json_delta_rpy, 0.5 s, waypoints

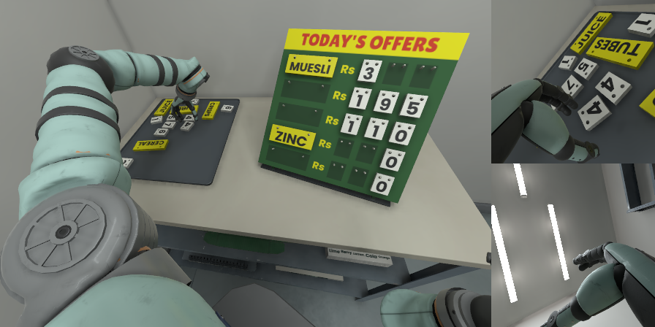R 289 -112 315, 15 44 88, 5 -90 44, 81, tips 13 -10 103, 18 89 104, 3 90 105. L 455 645 61, 5 -6 -100, 40 -91 7, 52, tips 13 -7 105, 18 -71 105, 3 -72 106. Base. Head 39 42. Camera 141 55 482, 46 47 -75, 62 -78 -10

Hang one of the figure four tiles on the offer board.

{"right": {"position": {"x": -0.1, "y": 0.0, "z": 0.0}, "rotation": {"roll": 0.0, "pitch": -0.1, "yaw": 0.0}, "thumb": {"thumb_x": -0.1, "thumb_y": 0.1, "thumb_z": 0.0}, "index": {"index_x": 0.0, "index_y": -0.1, "index_z": 0.0}, "middle": {"middle_x": 0.0, "middle_y": -0.1, "middle_z": 0.0}}, "left": {"position": {"x": -2.0, "y": 31.7, "z": -24.5}, "rotation": {"roll": 3.2, "pitch": 2.7, "yaw": -4.2}, "thumb": {"thumb_x": -0.1, "thumb_y": -0.3, "thumb_z": 0.0}, "index": {"index_x": 0.0, "index_y": 0.2, "index_z": 0.0}, "middle": {"middle_x": 0.0, "middle_y": -0.2, "middle_z": 0.0}}}
